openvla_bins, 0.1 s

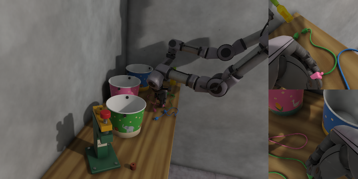R 211 -72 1425, 22 97 -7, -90 23 37, 0, tips 13 40 124, 21 49 125, 5 50 124, -11 41 61, -27 38 55. L 170 92 1302, 2 92 39, -40 36 -84, 11, tips 15 -33 125, 21 -58 125, 5 -59 125, -11 -40 66, -27 -38 59. Base. Camera 627, 4 -91 -41

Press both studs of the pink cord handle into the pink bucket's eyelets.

128 128 128 128 128 128 0 128 128 128 128 128 128 128 128 128 128 128 128 128 128 128 127 117 126 129 128 129 0 128 125 127 128 129 128 128 129 127 128 128 128 128 128 128 128 128 128
